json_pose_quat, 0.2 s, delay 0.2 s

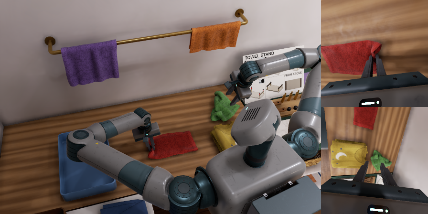R 484 -248 1071, 34 -6 -94, 93 -16 34, 46. L 546 155 820, -3 -15 -99, 17 97 -15, 11. Base. Camera -296 489 2099, 62 -29 -73, -42 -91 0
{"right": {"position": [0.484, -0.248, 1.071], "rotation": [0.132, 0.752, 0.636, 0.113], "gripper": 0.046}, "left": {"position": [0.546, 0.155, 0.820], "rotation": [0.007, -0.087, -0.993, 0.077], "gripper": 0.011}, "base": [0.000, 0.000, 0.000]}

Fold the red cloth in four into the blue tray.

{"right": {"position": [0.484, -0.249, 1.071]}, "left": {"position": [0.542, 0.140, 0.884], "rotation": [0.004, -0.088, -0.995, 0.049], "gripper": 0.008}}
